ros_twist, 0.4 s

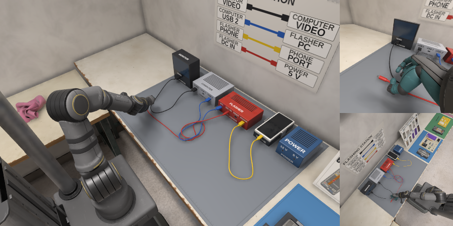R 396 323 52, -2 57 -82, 100 5 1, 11, tips 14 23 91, 14 56 92, 6 36 62. Base. Camera 82 -457 796, 35 62 -70, 81 -58 -11

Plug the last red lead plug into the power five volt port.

twist: {linear: {x: 0.000, y: 0.000, z: 0.000}, angular: {x: 0.00, y: 0.00, z: 0.00}}
gripper: {position: 0.011}
thumb: {thumb_x: 0.000, thumb_y: 0.000, thumb_z: 0.000}
index: {index_x: 0.000, index_y: 0.000, index_z: 0.000}
middle: {middle_x: 0.000, middle_y: 0.000, middle_z: 0.000}
cmd_vel: {linear: {x: 0.000, y: 0.000}, angular: {z: 0.000}}
